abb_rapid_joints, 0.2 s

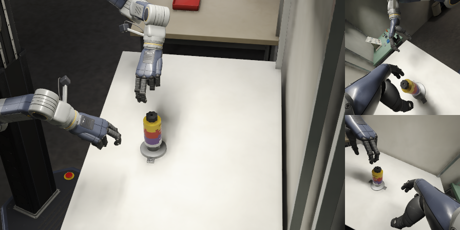R joints 64 21 -52 108 48 -89 -10, 439 -194 200, -11 31 -95, 94 35 0, 84, tips 15 -2 124, 24 96 125, 7 96 126, -10 40 66, -21 40 59. L joints 35 47 -64 95 65 -80 -33, 461 42 219, 2 -1 -100, -24 97 -1, 72, tips 15 -3 124, 24 -91 125, 6 -90 125, -10 -41 64, -21 -39 58. Torso joints 740. Base. Camera 1199 -1140 1357, -36 65 -67, 88 47 -1
T_ROB_R: MoveAbsJ [63.6,20.7,-52.4,108.4,47.6,-89.3,-9.7], vmax, fine, tool0;
T_ROB_R: g_MoveTo 83.6;
T_ROB_R: Set_thumb [14.9,-2.4,124.2];
T_ROB_R: Set_index [23.9,96.1,125.2];
T_ROB_R: Set_middle [6.5,96.4,125.5];
T_ROB_R: Set_ring [-9.7,40.4,66.0];
T_ROB_R: Set_little [-21.0,39.5,59.3];
T_ROB_L: MoveAbsJ [34.7,46.5,-63.9,95.4,65.3,-80.4,-33.5], vmax, fine, tool0;
T_ROB_L: g_MoveTo 72.4;
T_ROB_L: Set_thumb [15.4,-3.0,124.5];
T_ROB_L: Set_index [23.7,-90.5,125.1];
T_ROB_L: Set_middle [6.0,-90.4,125.3];
T_ROB_L: Set_ring [-10.0,-40.6,64.2];
T_ROB_L: Set_little [-21.4,-39.4,57.8];
Set_torso [739.9];
Set_base [0.0,0.0,0.0];

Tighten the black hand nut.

T_ROB_R: MoveAbsJ [63.5,20.8,-52.4,108.3,47.6,-89.2,-9.7], vmax, fine, tool0;
T_ROB_R: Set_thumb [15.0,-2.3,124.2];
T_ROB_R: Set_index [23.9,96.2,125.1];
T_ROB_R: Set_middle [6.4,96.5,125.4];
T_ROB_R: Set_ring [-9.7,40.4,65.7];
T_ROB_R: Set_little [-20.8,39.6,59.5];
T_ROB_L: MoveAbsJ [41.3,43.4,-64.9,105.3,61.5,-84.6,-25.4], vmax, fine, tool0;
T_ROB_L: g_MoveTo 72.9;
T_ROB_L: Set_thumb [15.1,-3.1,124.5];
T_ROB_L: Set_index [23.5,-90.8,125.0];
T_ROB_L: Set_middle [5.5,-90.9,125.1];
T_ROB_L: Set_ring [-10.0,-40.2,65.9];
T_ROB_L: Set_little [-21.1,-39.1,59.4];
Set_base [-0.2,-0.1,0.0];
